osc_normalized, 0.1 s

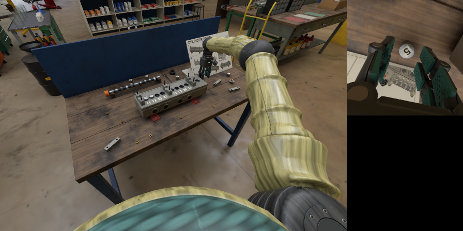R 951 -625 64, 1 -1 -100, -14 99 -1, 45. Base. Camera 124 -31 671, 63 -26 -73, -38 -92 0

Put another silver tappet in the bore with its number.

[-0.013, 0.010, -0.046, 0.000, 0.000, 0.000, 0.20, 0.000, 0.000, 0.000]
